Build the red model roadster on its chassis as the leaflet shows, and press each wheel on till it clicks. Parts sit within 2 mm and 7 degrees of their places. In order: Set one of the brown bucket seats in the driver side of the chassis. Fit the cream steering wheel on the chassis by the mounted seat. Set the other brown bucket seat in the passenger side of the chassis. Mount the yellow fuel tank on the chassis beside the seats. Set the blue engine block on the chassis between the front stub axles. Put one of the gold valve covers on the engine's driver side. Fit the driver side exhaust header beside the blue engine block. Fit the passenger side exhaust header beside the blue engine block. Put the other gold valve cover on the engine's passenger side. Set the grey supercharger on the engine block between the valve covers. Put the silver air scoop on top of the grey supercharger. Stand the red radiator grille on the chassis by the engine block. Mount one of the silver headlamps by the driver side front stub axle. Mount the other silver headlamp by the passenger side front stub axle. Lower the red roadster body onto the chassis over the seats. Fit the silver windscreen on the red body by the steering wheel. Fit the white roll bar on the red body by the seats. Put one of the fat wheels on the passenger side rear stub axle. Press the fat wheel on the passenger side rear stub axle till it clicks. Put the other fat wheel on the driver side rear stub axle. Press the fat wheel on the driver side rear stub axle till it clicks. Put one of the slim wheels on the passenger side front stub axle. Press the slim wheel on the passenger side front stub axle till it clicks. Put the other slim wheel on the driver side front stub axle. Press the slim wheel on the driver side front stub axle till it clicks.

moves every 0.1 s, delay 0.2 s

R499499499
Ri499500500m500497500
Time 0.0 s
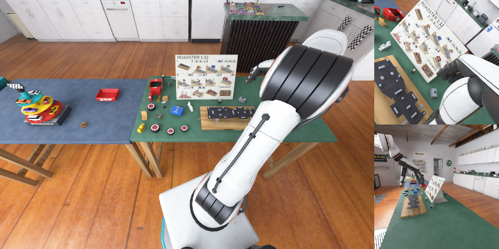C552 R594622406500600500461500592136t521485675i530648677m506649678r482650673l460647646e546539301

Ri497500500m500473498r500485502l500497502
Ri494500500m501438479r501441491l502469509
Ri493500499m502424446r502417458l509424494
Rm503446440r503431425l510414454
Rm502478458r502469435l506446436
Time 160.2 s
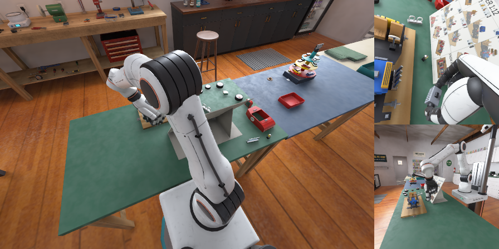C552 R450654386479598501598521498028t521532676i522600678m509561593r486558583l469558575e493544309

R493489548503482489500
R494497539504486488500m500502498r500502498
R496503530505490490500
R497506522505493493500
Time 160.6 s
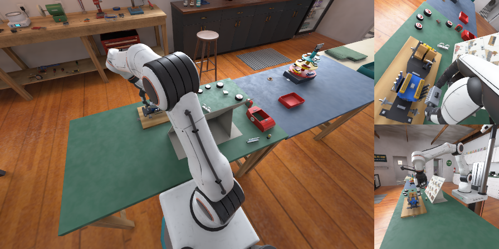C552 R448646408492600496595509531029t521532676i522600678m509564590r486560580l469560572e487552319

R498509514504496496500
R499510508502498497500
R500508503
R501505501502499500500
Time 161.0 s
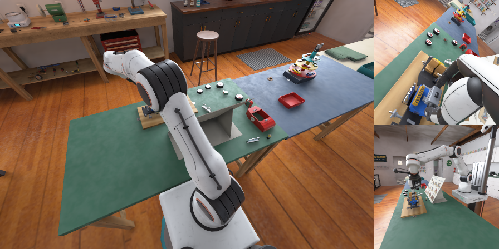C552 R448649416500600499593500538029t521532676i522600678m509564589r486561579l469560572e483557323

R501503499
hold
hold
hold
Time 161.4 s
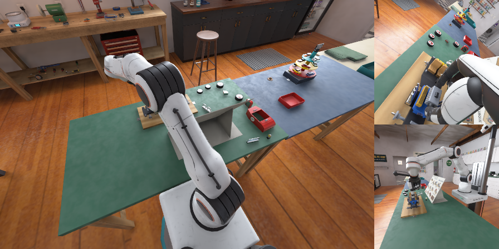C552 R447651416500600501592499539029t521532676i522600678m509564589r486561579l469560572e483557322

hold
R501501499
R501502499499500500500
R501504500
R501504500
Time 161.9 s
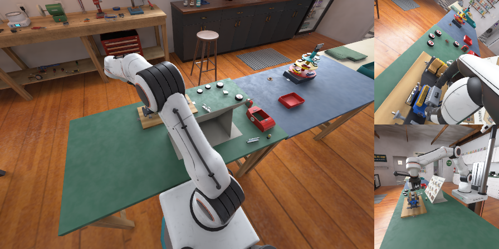C552 R447652416500600501592499539029t521532676i522600678m509564589r486561579l469560572e482558323

R501504499
R501503499
R501503499
R501504500
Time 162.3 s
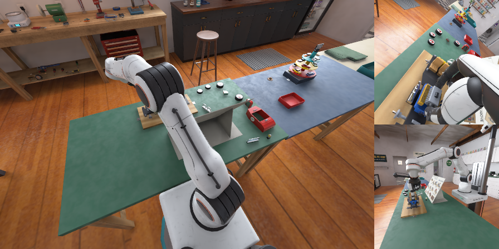C552 R447654416500600500592500539029t521532676i522600678m509564589r486561579l469560572e482558323

R501504499
R502504499
R502504499
hold
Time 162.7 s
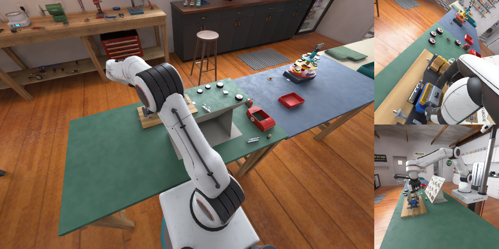C552 R447656416500600501592500539029t521532676i522600678m509564589r486561579l469560572e482559324

R501499500
hold
hold
hold
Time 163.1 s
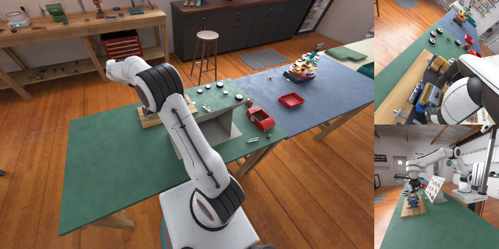C552 R447656417500600500592500539029t521532676i522600678m509564589r486561579l469560572e482559324

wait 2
R501499499t501514497i501487497
Rt500505499i500495499
Rt500499500i500501500
Rt500499500
Rt500498500i500501500
